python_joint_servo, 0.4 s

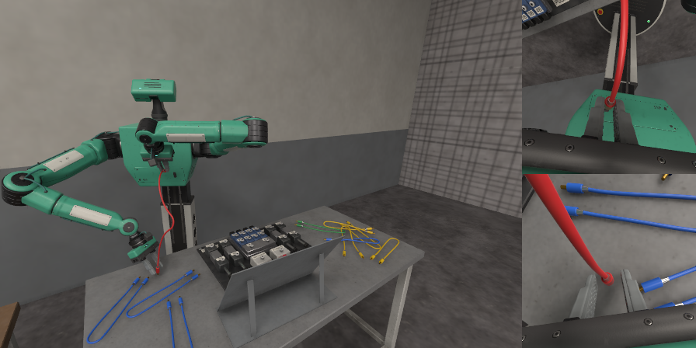R joints 79 20 -123 112 -140 38 -128, 424 42 34, 14 47 -87, 92 -39 -6, 32. L joints 108 33 -90 122 -37 91 -91, 310 81 433, -58 1 -81, -1 -100 0, 13. Torso joints 789. Base. Camera 1312 412 706, -96 7 -29, 7 100 1
right.servo_j([1.375, 0.348, -2.155, 1.959, -2.445, 0.656, -2.235])
right.gripper.move(0.032)
left.servo_j([1.881, 0.569, -1.569, 2.122, -0.639, 1.593, -1.589])
left.gripper.move(0.013)
torso.move(0.789)
base.move(0.000, 0.000, 0.000)

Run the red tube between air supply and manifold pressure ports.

right.servo_j([1.376, 0.349, -2.155, 1.960, -2.443, 0.655, -2.235])
right.gripper.move(0.000)
left.gripper.move(0.000)
